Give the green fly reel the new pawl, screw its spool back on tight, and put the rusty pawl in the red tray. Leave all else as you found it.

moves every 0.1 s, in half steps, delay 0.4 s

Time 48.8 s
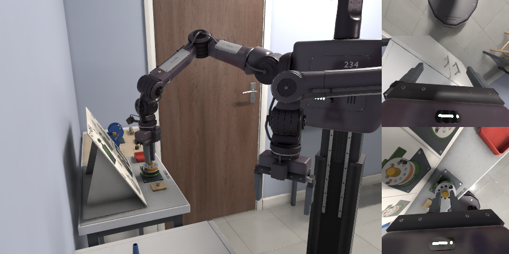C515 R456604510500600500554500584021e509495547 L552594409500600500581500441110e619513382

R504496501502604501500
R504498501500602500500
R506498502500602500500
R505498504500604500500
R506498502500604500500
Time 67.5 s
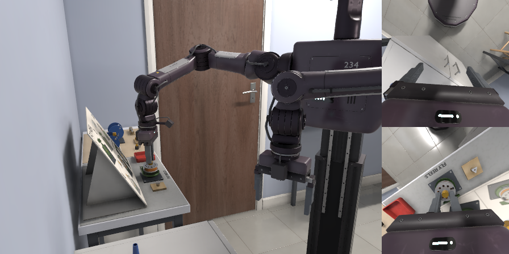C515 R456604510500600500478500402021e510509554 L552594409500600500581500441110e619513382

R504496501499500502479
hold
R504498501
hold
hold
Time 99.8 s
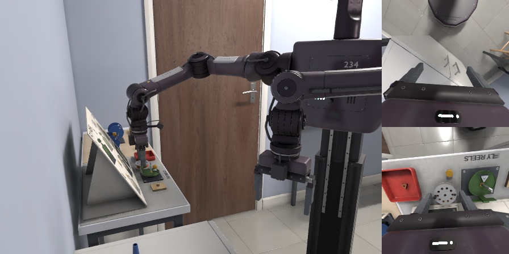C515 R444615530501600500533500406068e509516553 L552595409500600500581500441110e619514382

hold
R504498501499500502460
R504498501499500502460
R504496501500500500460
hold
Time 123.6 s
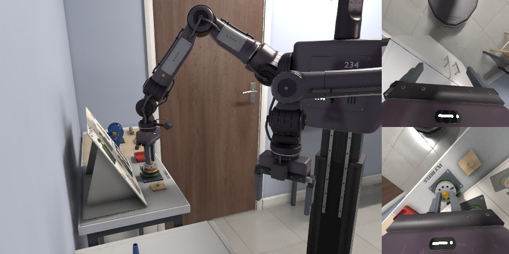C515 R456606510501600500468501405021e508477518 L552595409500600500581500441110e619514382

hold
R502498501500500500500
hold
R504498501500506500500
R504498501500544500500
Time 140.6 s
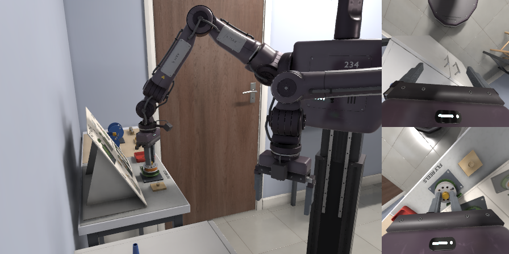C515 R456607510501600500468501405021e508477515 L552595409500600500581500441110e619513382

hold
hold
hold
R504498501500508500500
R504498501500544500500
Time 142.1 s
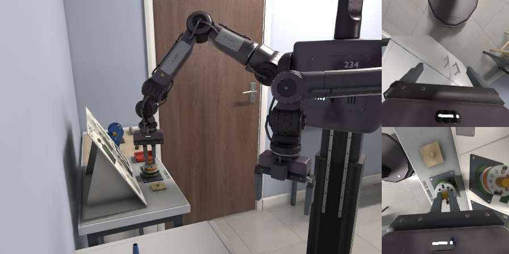C515 R456606510500600500400500499016e508480529 L552594409500600500581500441110e619513382

R504498501500604500500
R504498501500602500500
R504500501500602500500
R504498501500604500500
R504498501500604500500
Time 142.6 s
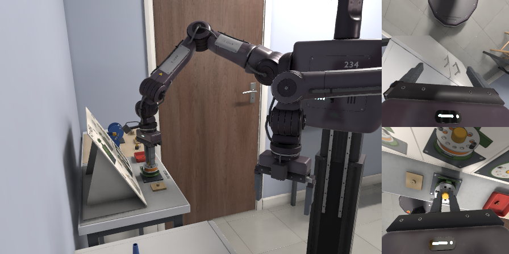C515 R456606510500600500444500583016e508488540 L552595409500600500581500441110e619513382

R504498501500602500500
R504500501500602500500
R504498501500604500500
R503498503500604500500
R503498503500604500500
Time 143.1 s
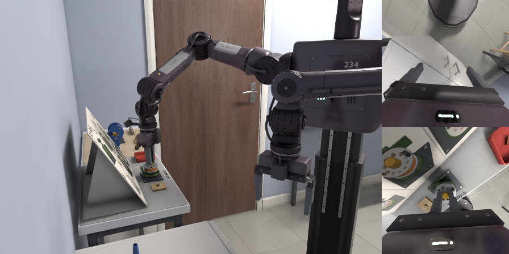C515 R456607510500600500539500592016e509497547 L552595409500600500581500441110e619514382

R504500501500604500500
R504500501500602500500
R504498501500602500500
R504500501500604500500
R504500501500604500500
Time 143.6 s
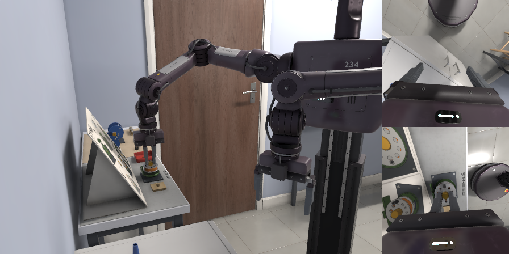C515 R456607510500600500598500517016e509503551 L552595409500600500581500441110e619514382

R504500501500604500500
R504498501500604500500
R504500501500602500500
R504500501500602500500
R504500501500604500500
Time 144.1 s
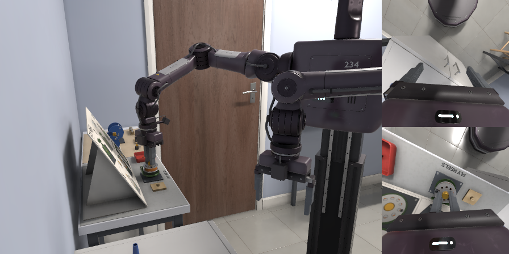C515 R456607510500600500569500427016e510507553 L552594409500600500581500441110e619514382

R504498501500598500500
R504498501500560500500
hold
R504498501500504500500
hold
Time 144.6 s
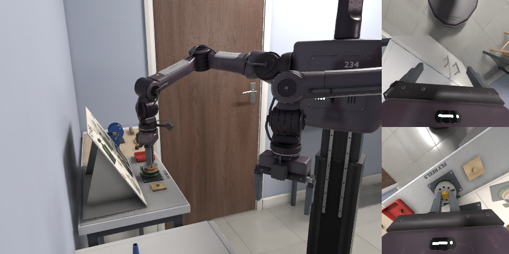C515 R456607510500600500469500405017e510509554 L552595409500600500581500441110e619514382

R504498501500502500510
R504498501500500500505
hold
hold
hold
hold
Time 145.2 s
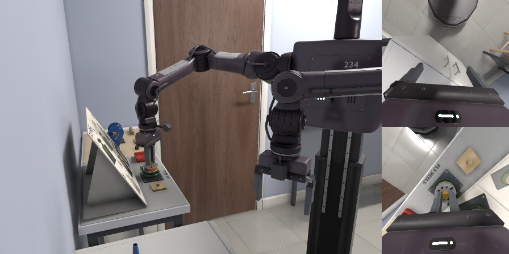C515 R456607510500600500461500408016e510509554 L552594409500600500581500441110e619514382

R504496501
R504486501
R506474502500500500539
R508454502
R511438504
R522428509
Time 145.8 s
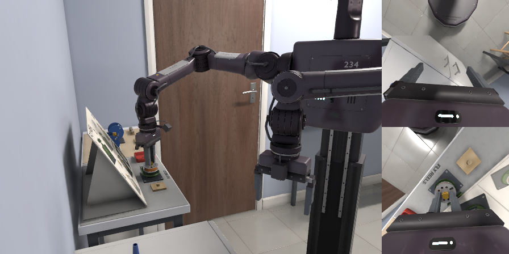C515 R456606510501600500461500408021e510510554 L552595409500600500581500441110e619513382

R538424514
R551430518
R561446521
R557464520
R547478517
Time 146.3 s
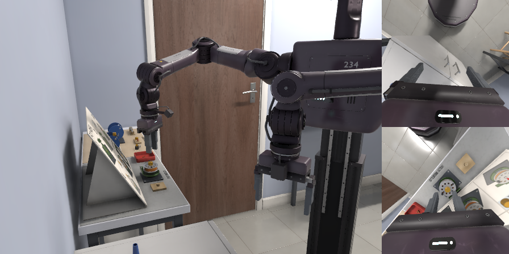C515 R459592511500600500461500408041e513501556 L552595409500600500581500441110e619514382

R527490508
hold
R504500501
hold
hold
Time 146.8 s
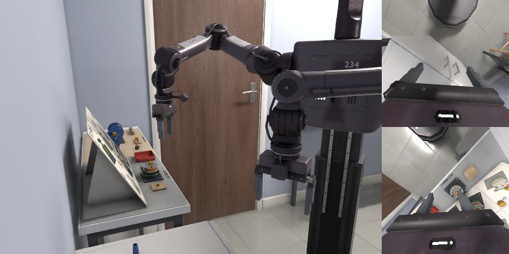C515 R473580516500600500461500408060e526488563 L552594409500600500581500441110e619514382

hold
hold
hold
hold
hold
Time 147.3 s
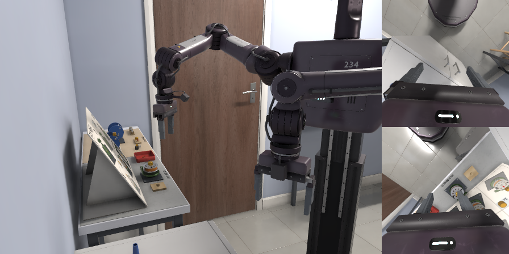C515 R473581516501600500461500408060e526488563 L552595409500600500581500441110e619514382

hold
hold
hold
hold
hold
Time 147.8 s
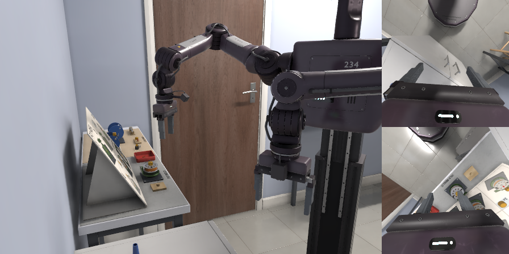C515 R473581516501600500461500408060e526488563 L552595409500600500581500441110e619514382

hold
hold
hold
hold
hold
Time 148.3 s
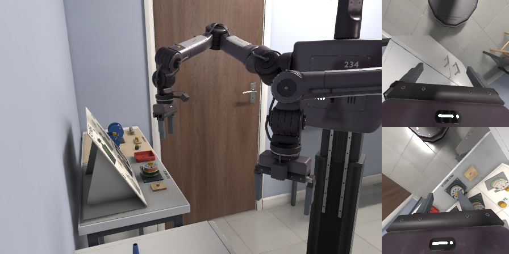C515 R473581516501600500461500408060e526488563 L552594409500600500581500441110e619514382

done
